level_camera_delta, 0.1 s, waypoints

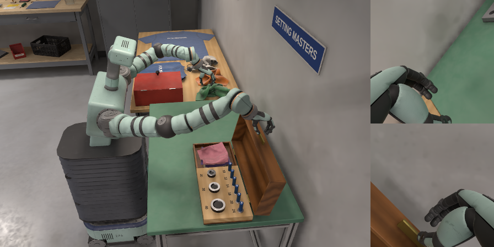R 293 730 912, 14 99 1, 99 -14 8, 18, tips 13 25 104, 17 55 105, 4 57 105. L 109 840 1498, 0 100 0, -100 0 7, 40, tips 13 -13 104, 18 -66 105, 3 -65 105. Base. Camera 1847, -1 60 80, 100 2 0

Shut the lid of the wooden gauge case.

R504509501500500502491t500501500i500499500m500499500 L500500500501500500499t500500500i500500500m500500500 B501500500
